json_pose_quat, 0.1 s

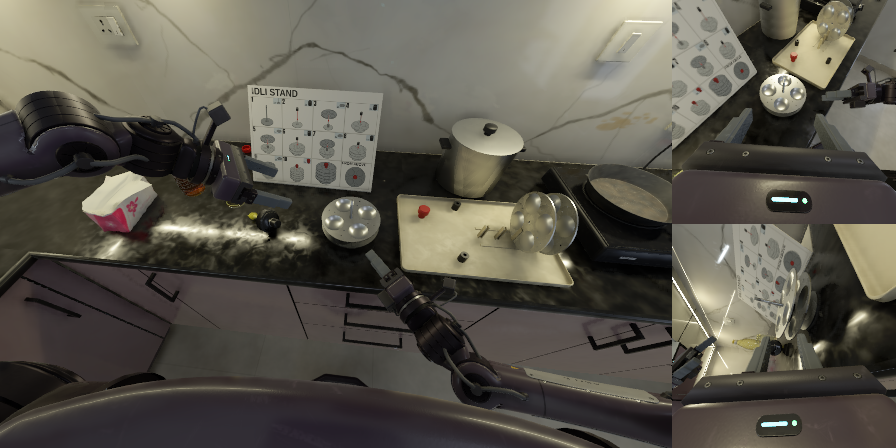R 424 -52 942, 82 56 -14, 8 -36 -93, 38. L 474 164 1114, 38 -66 -64, -87 -50 0, 90. Base. Head 6 52. Camera 129 8 1448, 61 7 -79, 11 -99 0
{"right": {"position": [0.424, -0.052, 0.942], "rotation": [0.517, -0.720, 0.231, -0.401], "gripper": 0.038}, "left": {"position": [0.474, 0.164, 1.114], "rotation": [0.211, 0.784, -0.454, 0.366], "gripper": 0.090}, "base": [0.000, 0.000, 0.000], "head": [0.107, 0.903]}

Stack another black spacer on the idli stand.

{"right": {"position": [0.424, -0.102, 0.945], "rotation": [0.472, -0.789, 0.107, -0.377]}}
